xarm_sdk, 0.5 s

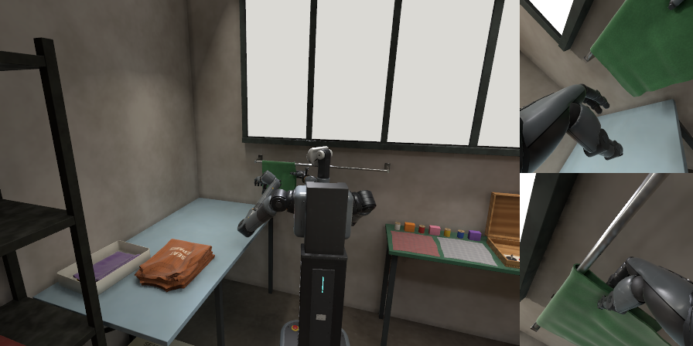R 689 157 1134, 42 91 -1, 91 -42 0, 1, tips 16 35 125, 24 52 125, 6 53 126, -13 48 121. L 531 374 1056, 38 21 -90, -84 -33 -43, 70, tips 17 -4 124, 27 -90 125, 6 -90 125, -17 -91 121. Base. Camera -1390 151 1680, 96 12 -26, 12 -99 -1
right.set_servo_cartesian([689.4, 157.4, 1133.5, -164.4, -89.6, 49.7])
right.set_gripper_position(8)
right.move_thumb(16.3, 35.0, 125.4)
right.move_index(23.9, 51.7, 125.3)
right.move_middle(5.6, 53.1, 126.3)
right.move_ring(-12.6, 47.6, 121.1)
left.set_servo_cartesian([530.9, 374.4, 1055.6, -154.6, 2.8, -67.0])
left.set_gripper_position(619)
left.move_thumb(16.8, -3.8, 123.9)
left.move_index(27.5, -89.8, 124.9)
left.move_middle(5.6, -90.5, 124.5)
left.move_ring(-16.5, -90.7, 121.0)
base.move(0.0, 0.0, 0.0)

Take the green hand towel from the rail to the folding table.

right.set_servo_cartesian([677.6, 100.9, 1133.2, -166.8, -89.5, 52.0])
right.set_gripper_position(0)
right.move_thumb(19.2, 59.2, 117.4)
right.move_index(22.9, 39.5, 121.4)
right.move_middle(5.6, 45.3, 122.5)
right.move_ring(-13.1, 48.0, 121.1)
left.set_servo_cartesian([531.1, 374.3, 1055.6, -154.6, 2.8, -67.0])
left.set_gripper_position(621)
left.move_thumb(16.8, -3.2, 123.8)
left.move_index(27.6, -90.0, 124.9)
left.move_middle(5.6, -90.2, 124.5)
left.move_ring(-16.7, -91.2, 121.1)
